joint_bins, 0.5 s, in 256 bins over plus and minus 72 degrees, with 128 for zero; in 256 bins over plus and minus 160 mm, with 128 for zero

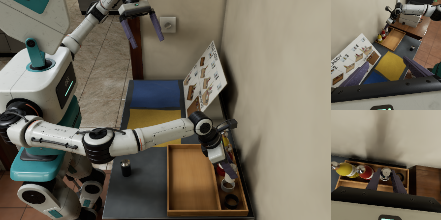R joints 94 23 -96 44 -96 62 24, 758 -247 103, 50 1 -87, 1 -100 0, 37. L joints 126 62 -81 100 -59 85 1, 449 203 388, 38 -52 -76, -77 -64 5, 128. Torso joints 360. Base. Camera 534 -893 885, -1 79 -62, 100 1 -1

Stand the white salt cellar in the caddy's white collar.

126 130 127 131 127 125 130 54 128 128 128 128 128 128 128 255 128 128 128 128
